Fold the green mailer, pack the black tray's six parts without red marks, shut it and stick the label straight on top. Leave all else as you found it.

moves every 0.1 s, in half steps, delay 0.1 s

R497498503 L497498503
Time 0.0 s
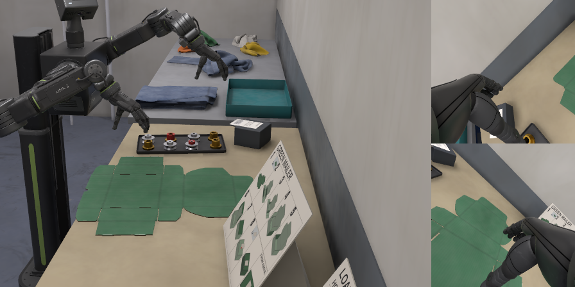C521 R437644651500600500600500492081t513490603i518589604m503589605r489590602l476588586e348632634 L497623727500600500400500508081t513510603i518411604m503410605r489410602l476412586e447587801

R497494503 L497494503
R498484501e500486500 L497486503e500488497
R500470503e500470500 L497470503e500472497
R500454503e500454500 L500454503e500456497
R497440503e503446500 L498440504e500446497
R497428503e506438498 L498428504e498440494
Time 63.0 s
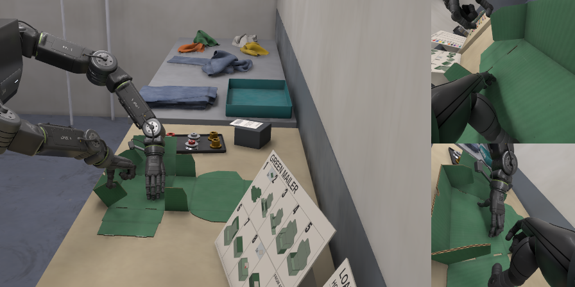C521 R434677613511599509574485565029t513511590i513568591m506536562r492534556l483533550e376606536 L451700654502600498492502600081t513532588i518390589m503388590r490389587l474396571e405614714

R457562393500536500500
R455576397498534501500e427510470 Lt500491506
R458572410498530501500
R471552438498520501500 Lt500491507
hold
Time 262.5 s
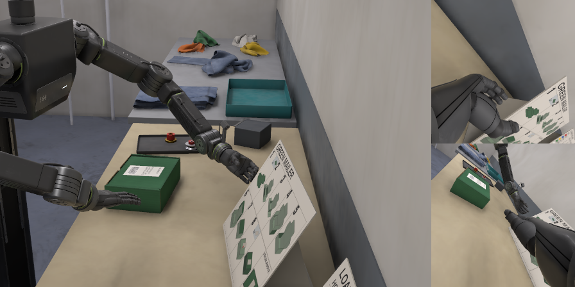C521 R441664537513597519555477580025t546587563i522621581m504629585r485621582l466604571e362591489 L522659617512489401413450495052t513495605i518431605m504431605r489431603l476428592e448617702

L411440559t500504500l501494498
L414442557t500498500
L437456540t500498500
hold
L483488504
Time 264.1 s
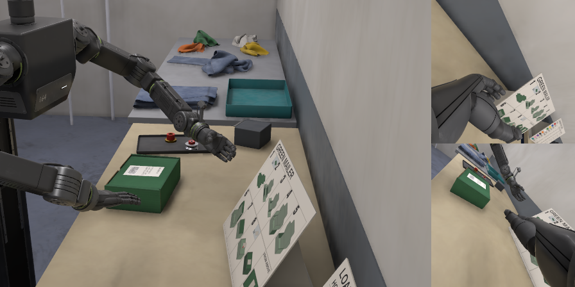C521 R441664537513597519555477580025t546587563i522621581m504629585r485621582l466604571e362591489 L507649627511488401413451496062t513498605i518424606m504424605r489423602l478425592e435616719

done
